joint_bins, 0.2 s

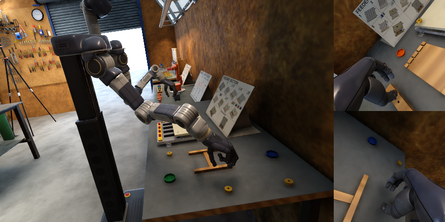R joints 14 38 46 69 1 -71 -49, 524 -498 74, 0 0 -100, 98 -19 0, 36, tips 15 21 124, 24 72 125, 6 73 125, -10 40 66, -21 39 59. L joints 52 13 -12 109 34 -98 -47, 404 348 143, 0 0 -100, -94 34 0, 27, tips 15 -26 124, 24 -68 126, 6 -68 125, -10 -41 66, -21 -39 59. Torso joints 715. Base. Camera 344 -1095 519, 1 94 -33, 99 -5 -14

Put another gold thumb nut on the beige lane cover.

149 140 127 104 125 137 120 95 128 128 128 128 128 128 128 128 128 128 128 128 128 128 128 128 128 128 128 128 128 128 71 128 128 128 128 128 128 128 128 128 128 128 128 128 128 128 128 128 128 128
